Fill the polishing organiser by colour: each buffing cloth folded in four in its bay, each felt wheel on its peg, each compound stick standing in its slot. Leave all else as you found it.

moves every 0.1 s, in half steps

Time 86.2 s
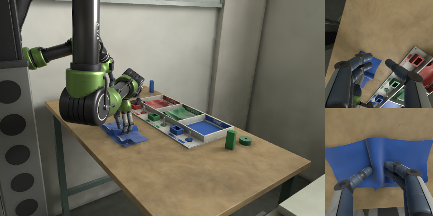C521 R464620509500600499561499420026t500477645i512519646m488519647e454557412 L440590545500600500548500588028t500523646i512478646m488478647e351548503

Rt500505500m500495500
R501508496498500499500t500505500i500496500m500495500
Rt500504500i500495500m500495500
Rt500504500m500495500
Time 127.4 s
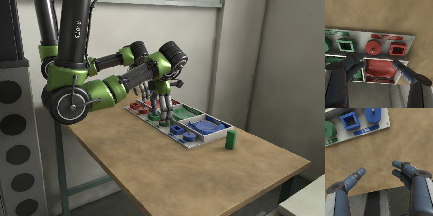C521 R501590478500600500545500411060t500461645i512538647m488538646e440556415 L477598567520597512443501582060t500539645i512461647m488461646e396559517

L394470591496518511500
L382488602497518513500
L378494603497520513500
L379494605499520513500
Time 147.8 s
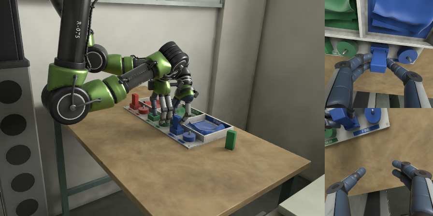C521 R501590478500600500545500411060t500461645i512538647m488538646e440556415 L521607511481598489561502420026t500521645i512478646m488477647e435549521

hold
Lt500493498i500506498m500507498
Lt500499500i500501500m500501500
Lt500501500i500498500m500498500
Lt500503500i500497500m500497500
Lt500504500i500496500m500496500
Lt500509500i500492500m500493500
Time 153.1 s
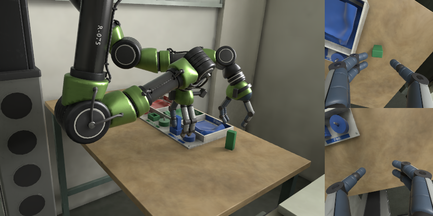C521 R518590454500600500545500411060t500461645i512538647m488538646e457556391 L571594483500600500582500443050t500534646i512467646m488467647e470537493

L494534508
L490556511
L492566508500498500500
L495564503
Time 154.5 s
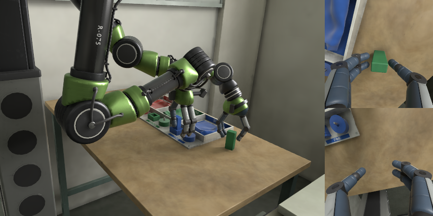C521 R518590454500600500545500411060t500461645i512538647m488538646e457556391 L571609484500600500583500444041t500530646i512471646m488472647e471536493

Lt500495500i500505500m500506500
Lt500495500i500505500m500506500
Lt500495500i500505500m500506500
Lt500495500i500505500m500506500
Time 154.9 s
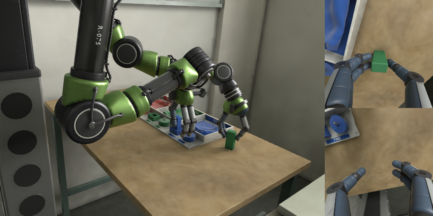C521 R518590454500600500545500411060t500461645i512538647m488538646e457556391 L570609484500600500583500444030t500525646i512477646m488478647e471536493

Lt500500499i500505500m500501500
Lt500497499i500501500m500503499
Lt500490497i500505498m500508497
Lt500484495i500509497m500512496
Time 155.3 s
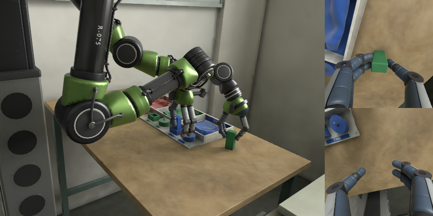C521 R518590454500600500545500411060t500461645i512538647m488538646e457556391 L570609484500600500583500444027t500524645i512479647m488479647e471536493

L498486499t500483494i500511496m500513495
L498466499
L494438508500502500500
L486414526500504500500t500485495
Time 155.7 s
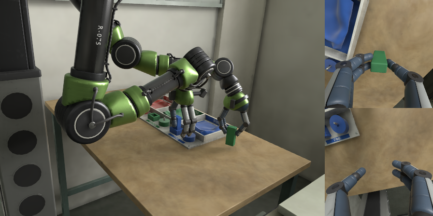C521 R518590454500600500545500411060t500461645i512538647m488538646e457556391 L570603485500600500582500443026t500522645i512479646m488479647e470537493

L473418558500506500500
L458444592500510500500
L444476618500514500500
L437492632500516500500
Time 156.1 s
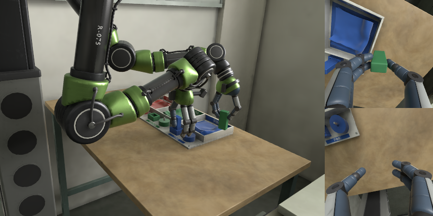C521 R518590454500600500545500411060t500461645i512538647m488538646e457556391 L563594500501600500579500438026t500522645i512479646m488479647e464541499

L428498630500516500500
L418500624500516502500
L405500611500516502500
L389500598500516502500
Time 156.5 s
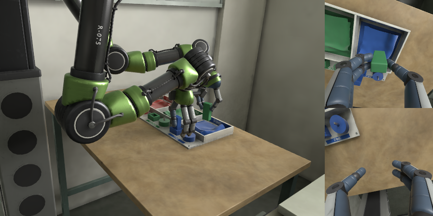C521 R518590454500600500545500411060t500461645i512538647m488538646e457556391 L552594519500600500573500432026t500522645i512479646m488479647e456545506

L377500580500514500500
L367498564500514500500
L360498551500514502500
L356500544500512502500
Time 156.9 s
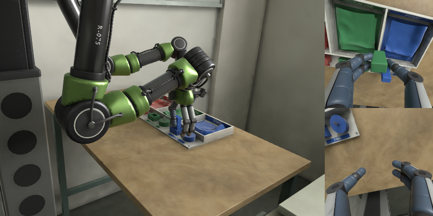C521 R518590454500600500545500411060t500461645i512538647m488538646e457556391 L527594533501600500566499425026t500522645i512479646m488479647e441552508

L357500538500512502500
L360500535500512502500
L375498529500512502500
L399496524
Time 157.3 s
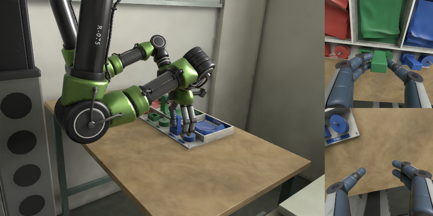C521 R518590455500600500545500411060t500461645i512538647m488538646e457556392 L505594539501600500561499421026t500522645i512479646m488479647e426556504

L432496516500506502500
L465498508
L486500503
L496502499
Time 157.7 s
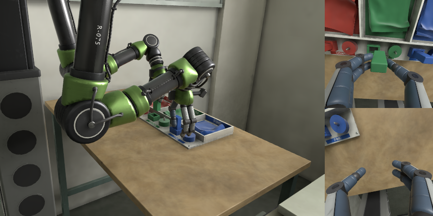C521 R518590455500600500545500411060t500461645i512538647m488538646e457556392 L498594541501600500559500419026t500522645i512479646m488479647e422557502

L498502499
hold
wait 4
L500498498
hold
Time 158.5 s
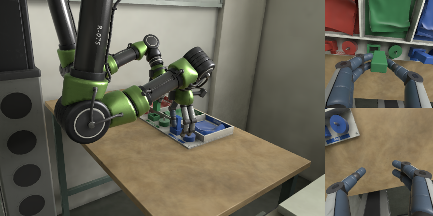C521 R518590455500600500545500411060t500461645i512538647m488538646e457556392 L498594541500600500559500420026t500522645i512479646m488479647e422557502

hold
L490502511502502501500i500512496
L481508523
L481520525502502501500
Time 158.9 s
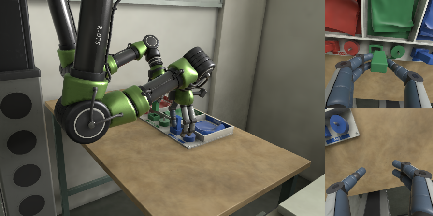C521 R518590454500600500545500411060t500461645i512538647m488538646e457556392 L497595543499600501559501419026t500522645i512479646m488479647e422557503

L485530516
L493534506
L496534501
L498530499
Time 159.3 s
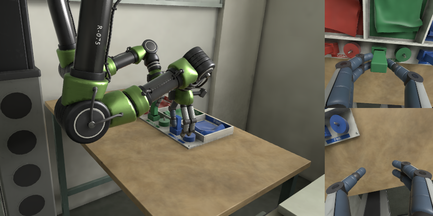C521 R518590455500600500545500411060t500461645i512538647m488538646e457556392 L496601545499600501558501419026t500522645i512479646m488479647e421557502

L498530499
L500530498
L500530498
L500520498
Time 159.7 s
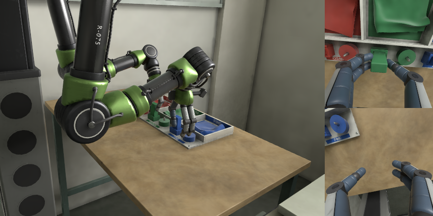C521 R518590455500600500545500411060t500461645i512538647m488538646e457556392 L496607545499600501558502419026t500522645i512479646m488479647e420558502

hold
hold
hold
Rt500491500i500508500m500508500 Lt500493498i500506498m500507498
Rt500487500i500513500m500513500 Lt500499500i500501500m500501500
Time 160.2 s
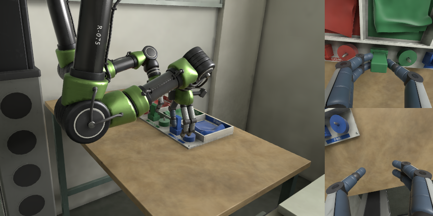C521 R518590455500600500545500411060t500461645i512538647m488538647e457556392 L495607544499600501558502419026t500522645i512479646m488479647e420558502

Lt500502500i500499500m500499500
Rt500494500i500507500m500507500 Lt500503500i500497500m500497500
Lt500504500i500496500m500496500
Lt500508500i500492500m500491500
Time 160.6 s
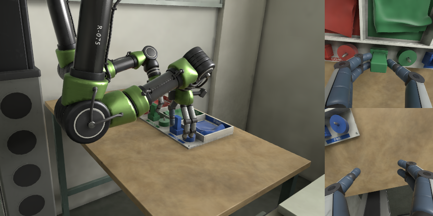C521 R518590455500600500545500411084t500449645i512550647m488550647e457556392 L495607544499600501558502419031t500525645i512476647m488476647e420558502

Lt500515500i500485500m500484500
Lt500522500i500478500m500478500
Lt500520500i500480500m500480500
hold
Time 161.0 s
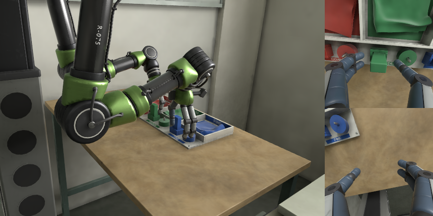C521 R518590455500600500545500411085t500449645i512550647m488550647e457556392 L496607544499600501558502419066t500542646i512459647m488459647e420558502

hold
hold
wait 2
L500496500
L500494500
